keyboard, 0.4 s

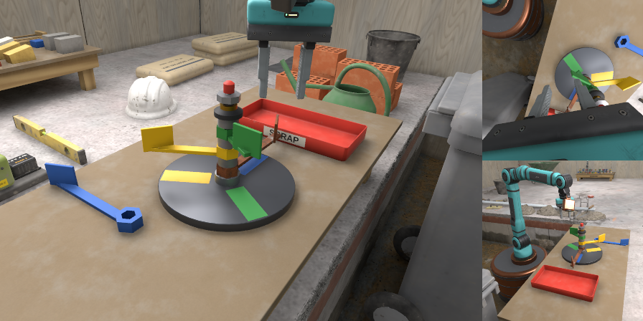R 67 170 506, 0 100 0, -100 0 -1, 45. Base. Camera 618, 2 50 86, 100 -3 0

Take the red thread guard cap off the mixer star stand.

> a24 r14 w33 e43
